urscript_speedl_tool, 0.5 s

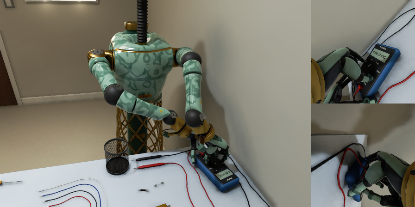R 205 565 601, 32 71 -63, 89 0 45, 81, tips 11 -16 101, 17 89 104, 3 81 106. L 226 540 560, 0 100 0, -98 0 -20, 30, tips 13 -10 104, 13 -69 105, 6 -37 62. Camera 588, 2 49 87, 100 -3 0

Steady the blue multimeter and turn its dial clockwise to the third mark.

speedl(in_tool([0.000, 0.000, 0.001, -0.01, 0.01, 0.00]), a=5) # right
rq_move(0) # right
set_thumb([0.000, -0.016, -0.008]) # right
set_index([0.002, 0.025, -0.016]) # right
set_middle([0.000, 0.029, -0.010]) # right
speedl(in_tool([0.001, 0.001, 0.001, 0.00, 0.00, 0.00]), a=5) # left
rq_move(155) # left
set_thumb([0.000, 0.000, 0.000]) # left
set_index([0.000, 0.000, 0.000]) # left
set_middle([0.000, 0.000, 0.000]) # left
